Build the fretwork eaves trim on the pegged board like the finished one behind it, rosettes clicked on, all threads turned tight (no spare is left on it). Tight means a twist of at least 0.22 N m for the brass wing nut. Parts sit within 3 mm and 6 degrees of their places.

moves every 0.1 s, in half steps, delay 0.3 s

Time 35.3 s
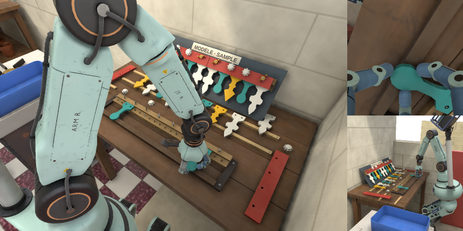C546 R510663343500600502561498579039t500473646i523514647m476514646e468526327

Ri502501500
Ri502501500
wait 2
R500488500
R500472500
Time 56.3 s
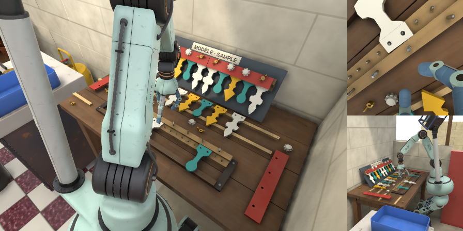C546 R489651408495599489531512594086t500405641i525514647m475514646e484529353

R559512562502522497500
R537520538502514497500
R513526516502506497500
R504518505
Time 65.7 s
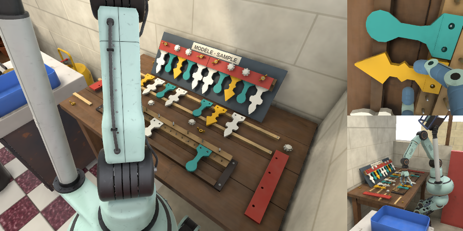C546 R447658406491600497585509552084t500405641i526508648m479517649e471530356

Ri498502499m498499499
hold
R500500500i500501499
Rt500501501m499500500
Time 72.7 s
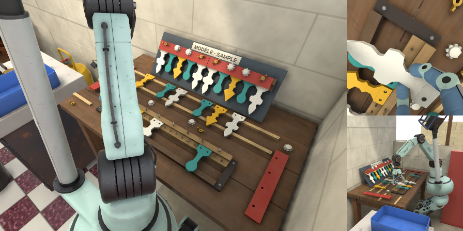C546 R429646431495600495560507579070t500405640i516506649m484505649e461539368

R495554494
R500538500
R501520498502500501500
hold
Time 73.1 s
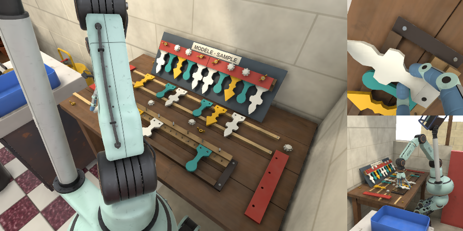C546 R422655424495600495560507579070t500405640i516506649m484505649e457539367

hold
hold
R503506507497498500500
R505514511496496502500
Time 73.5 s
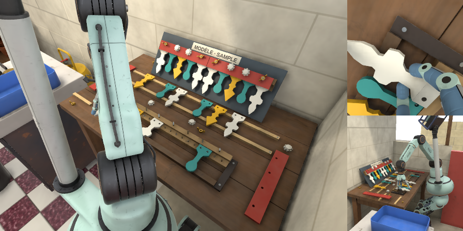C546 R422659424495600495560507579070t500405640i516506649m484505649e456541369

R504518508496498502500
R502518504
R500510500
hold
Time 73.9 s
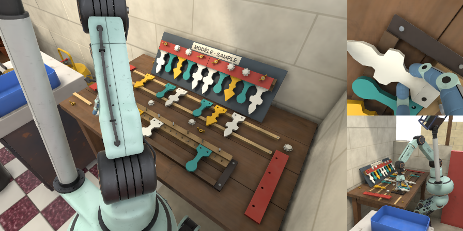C546 R422661425494600493559509580070t500405640i516506649m484505649e456542371

R500500500
hold
Ri507504500m492505500
Ri508505499m492505499
Rm492505499
Ri508505499m492505499
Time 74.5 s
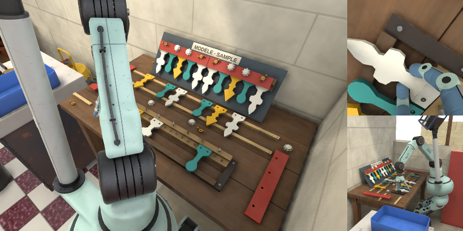C546 R422663426494600493559509580070t500405640i516506649m484505649e456544372

Ri503504499m497504499
hold
Ri499502499m501502499
hold
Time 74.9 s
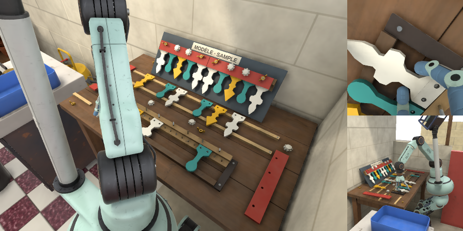C546 R422663426494600493559509580083t500405640i524511648m476510648e456544372

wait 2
R500484500
R502468501m500501500
R507452505
R516446509
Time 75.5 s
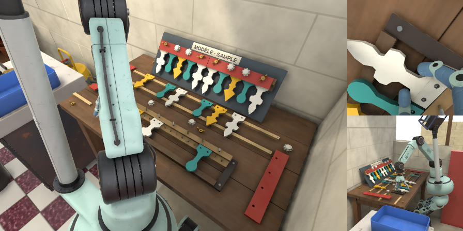C546 R422663426494600493559509580085t500405640i524514647m475513647e456544372

R545462522
R577486537
R598498548
R609502553
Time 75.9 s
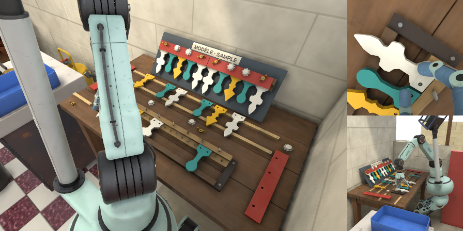C546 R424653427494600493559509580085t500405640i524514647m475514647e458540369

R618502555
R620502556
R615500555
R613500556501502498500
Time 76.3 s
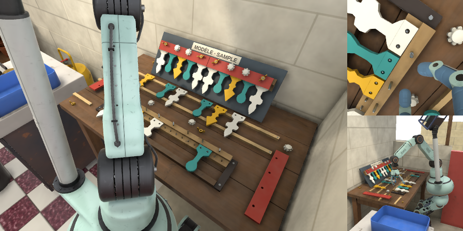C546 R444651436493600493559510580086t500405640i524514647m475514647e467541371

R602504550
R579508537
R548518522
R522524511
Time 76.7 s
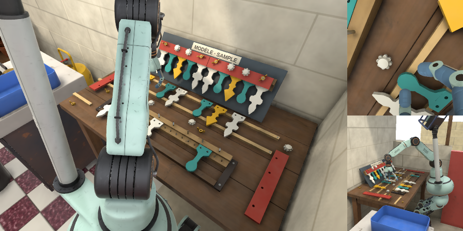C546 R470651448493600493560510580086t500405640i524514647m475514647e477548377

R507516505
R502506501
hold
hold
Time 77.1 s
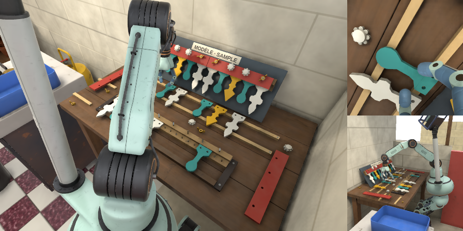C546 R482655454494600493560510580086t500405640i524514647m475514647e481554381

hold
hold
R503504495501500498500
R506512492502500497500
R503526492
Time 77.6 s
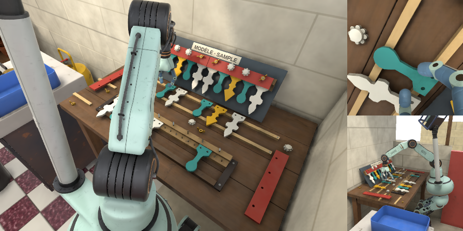C546 R482655454494600493560509580086t500405640i524514647m475514647e482555382

R501538496
R501538498
R500526500
R500512500
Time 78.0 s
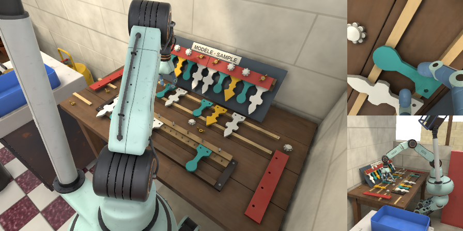C546 R483659453496600494560507580086t500405640i524514647m475514647e482554381

hold
hold
Ri491495500m508495500
Ri492496502m508495502
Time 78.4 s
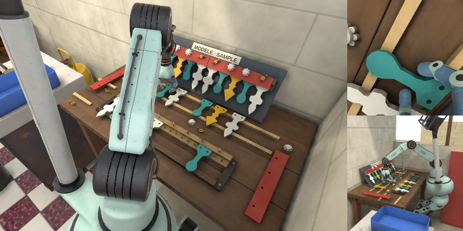C546 R483664453496600494560507580086t500405640i524514647m475514647e482557383

Ri492495501m508495501
Ri491495499m510494499
hold
Ri492496498m508496498
Ri488495496m512496495
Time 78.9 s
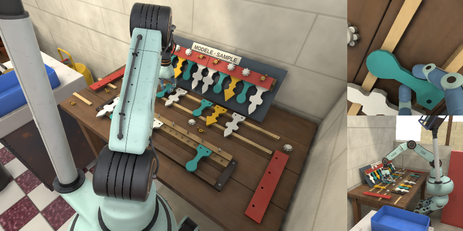C546 R483664453496600494560507580072t500405640i516509648m484509648e482557383

Ri485495494m516495493
Ri482496492m519496491
Ri479498490m521498490
Ri478500490m522500490
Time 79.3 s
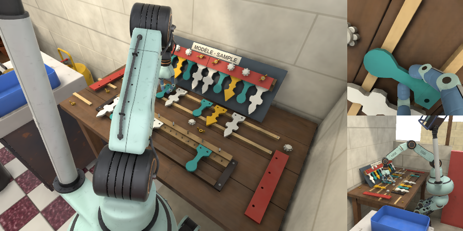C546 R483664453496600494560507580069t500405640i514505648m485506648e482557383

hold
R500498500
R499484502
R499466502
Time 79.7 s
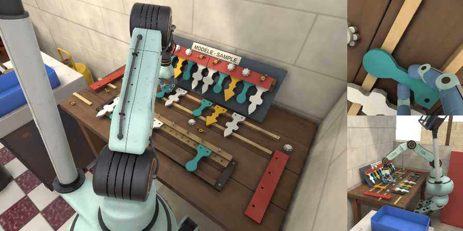C546 R483664453496600494560507580068t500405640i514506648m486506648e482557383

R500442500
R500424497
R491432481
R480458459
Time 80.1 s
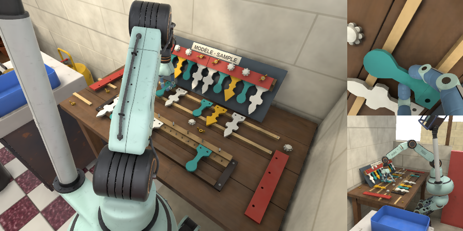C546 R483659453496600494560507580068t500405640i514506648m486506648e482555382

R469478434
R462492416
R457498408
R457500405
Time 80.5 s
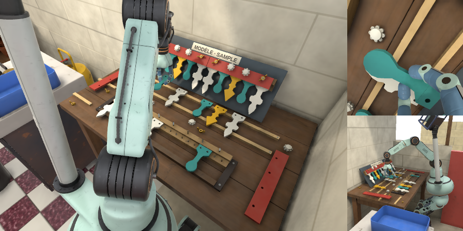C546 R480647446496600494560507580068t500405640i514506648m486507648e481546375

R457498408
R457498405
R456498407
R456500407
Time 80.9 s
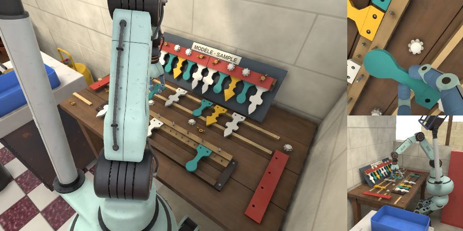C546 R471647426496600495560507580068t500405640i514506648m486507648e478534362

R461502413
R466510427499500502500
R476534451
R489554475
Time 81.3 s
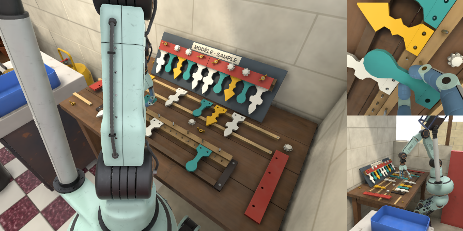C546 R461647406496600495560507580068t500405640i514506648m486507648e476526349

R497552493
R500538500
R501522498
hold
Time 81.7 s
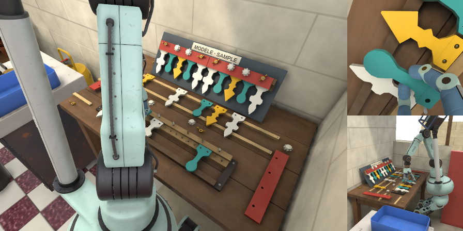C546 R457655397495600494560507580068t500405640i514506648m486507648e474525347

hold
hold
R499500502
hold
R499500502
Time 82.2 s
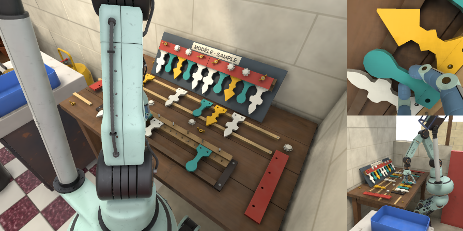C546 R457659397495600494560508580068t500405640i514506648m486507648e474527351

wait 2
R500508500500504500500
R503518500502506501500
R504520498
R501518498
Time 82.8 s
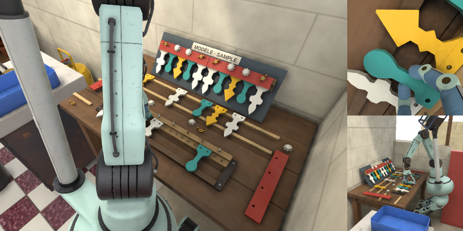C546 R457659397495600494560508580068t500405640i514506648m486507648e474527351

R498512499
R500504500
hold
hold
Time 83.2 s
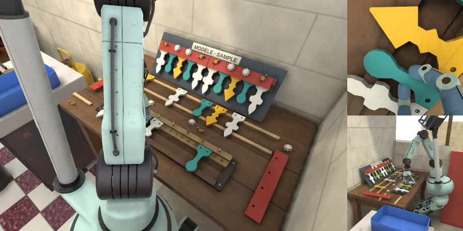C546 R457663397494600495562507578068t500405640i514506648m486507648e474529354

hold
hold
hold
R501500498
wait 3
Ri508505500m492505500
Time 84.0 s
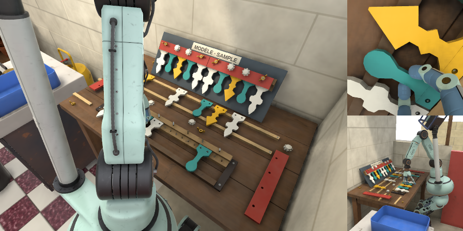C546 R457663397494600495562507578068t500405640i514506648m486507648e474529354

Ri508504499m492504499
Ri508504499m492504499
Ri509505499m491505499
Ri505504500m495504500
hold
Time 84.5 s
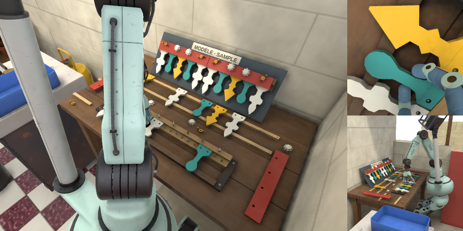C546 R457663397494600495562507578076t500405640i519510647m481510647e474529354

Ri500501500m500501500
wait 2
R500486500
R500470500
R500450500
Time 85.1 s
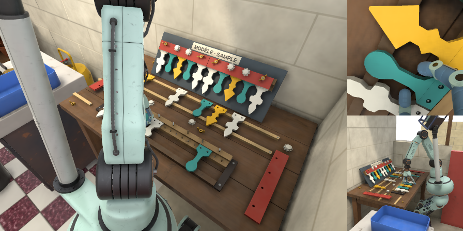C546 R457663397494600495562507578086t500405640i525514647m475514647e474529354

R500434500
R500442500
R499462502
R499484502
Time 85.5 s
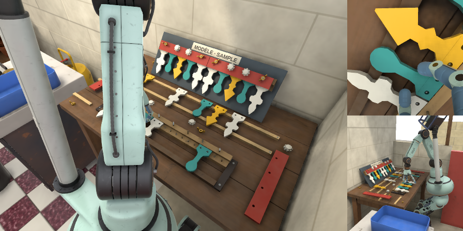C546 R457657397494600495562507578085t500405640i525514647m475514647e475526349

R500496500
hold
hold
B500501500
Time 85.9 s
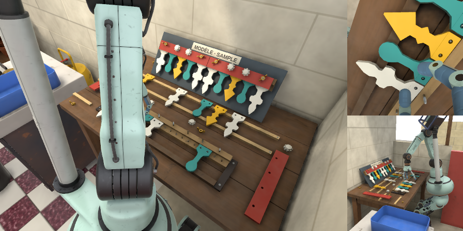C546 R457648397494600495562507578085t500405640i525514647m475514647e475523342

B500504500
B499508500
B499512500
B499516500
B500520500
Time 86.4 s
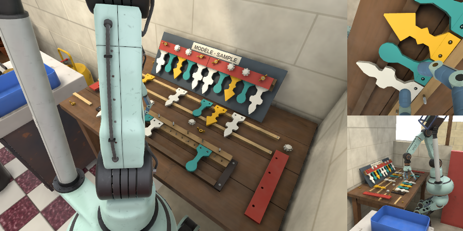C546 R457648397494600495562507578085t500405640i525514647m475514647e475523342

B500523500
B499526499
B499528499
B499531500
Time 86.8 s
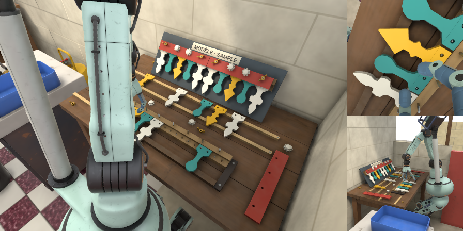C546 R450648402494600495562507578085t500405640i525514647m475514647e469523346

B498533500
B498535500
B499537499
B499537499
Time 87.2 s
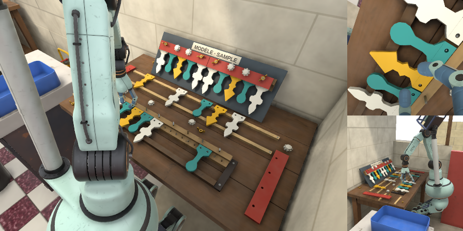C546 R440648409494600495562507578085t500405640i525514647m475514647e459523353

B499538500
B499537500
B498537500
B498536499
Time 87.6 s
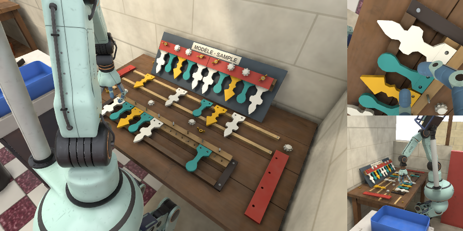C546 R426648418494600495562507578085t500405640i525514647m475514647e446523362

B499535499
B499534499
B499531500
B499528500
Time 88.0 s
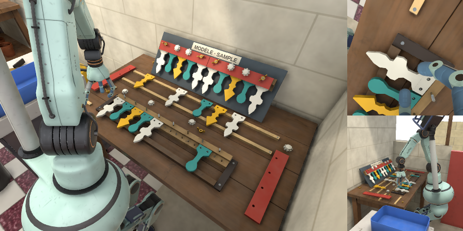C546 R413648427494600495562507578085t500405640i525514647m475514647e433523372

B499526500
B499522500
B499519500
B499515500
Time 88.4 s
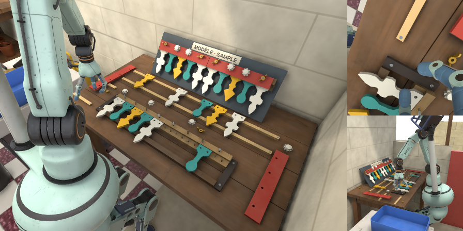C546 R402648435494600495562507578085t500405640i525514647m475514647e421523380

B500511500
B500507500
hold
hold
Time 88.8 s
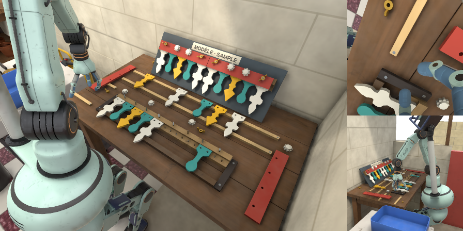C546 R395648440494600495562507578085t500405640i525514647m475514647e413523385

hold
hold
hold
R517500500
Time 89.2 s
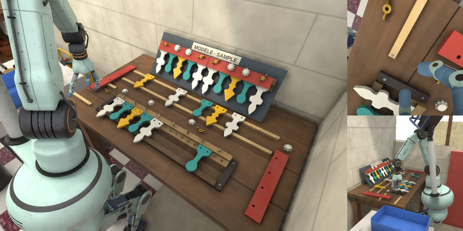C546 R395648440494600495562507578085t500405640i525514647m475514647e413523386

R540500502
R574500503
R604500505
R626500505500498500500
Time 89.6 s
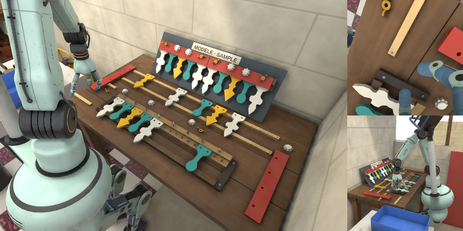C546 R398648440494600495562507578085t500405640i525514647m475514647e413523386

R633500506
R637500506
R636500505
R636500505498498496500
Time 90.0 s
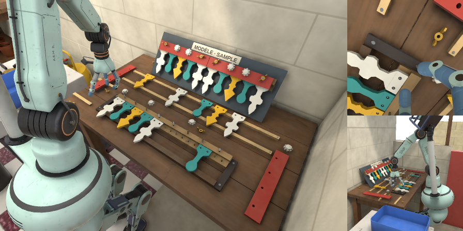C546 R421648441493600495562508578085t500405640i525514647m475514647e418523385

R639500505
R640502506
R640502506
R639500507498498499500
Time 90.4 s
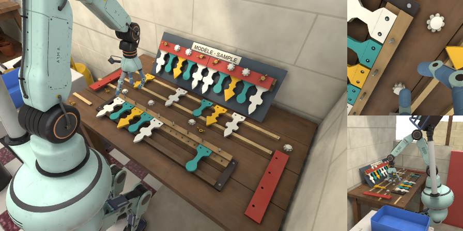C546 R451648442494600494561508579085t500405640i525514647m475514647e426526388

R632502507
R616514506
R591528503
R555536502
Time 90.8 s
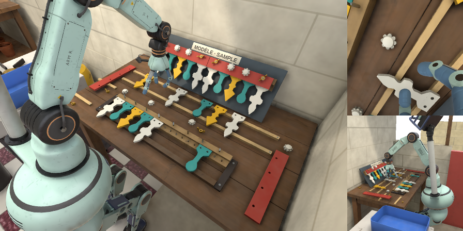C546 R481648443494600493560509579085t500405640i525514647m475514647e439533393

R523536502
R503522502
hold
hold
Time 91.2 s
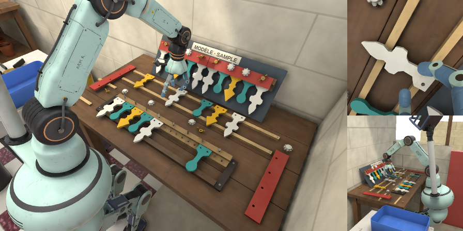C546 R498654444494600493560509579085t500405640i525514647m475514647e451543399

hold
R502518497501498498500
R502534494502496497500
R502540494
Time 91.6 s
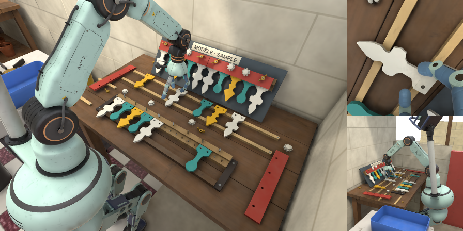C546 R498656444494600493560509579085t500405640i525514647m475514647e451543399

R501536496
R500522500
hold
R500500500
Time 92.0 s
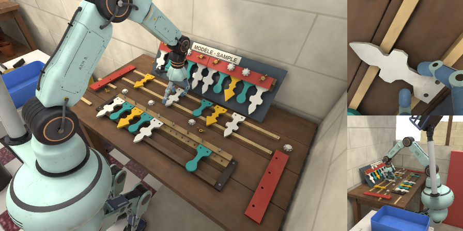C546 R498663443496600494559507580085t500405640i525514647m475514647e452545400

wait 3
Ri492496501m508496501
hold
Ri491495501m509495501
Ri490495499m510494499
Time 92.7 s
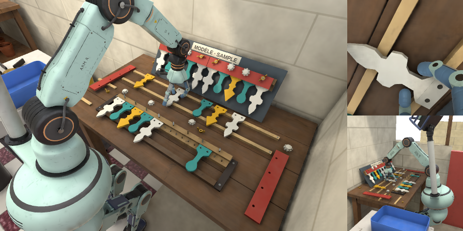C546 R498664443496600494559507580085t500405640i525514647m475514647e453546401

Ri491495498m509495498
Ri486493495m513493496
Rm514495495
Ri487497495
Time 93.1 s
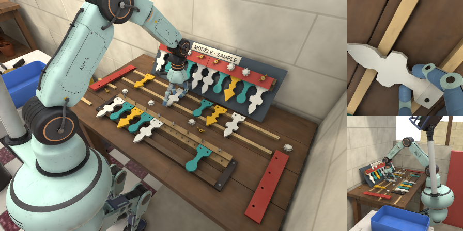C546 R498664443496600494559507580073t500405640i517509649m483509649e453546401

Ri487499496m513499496
hold
hold
R500484500
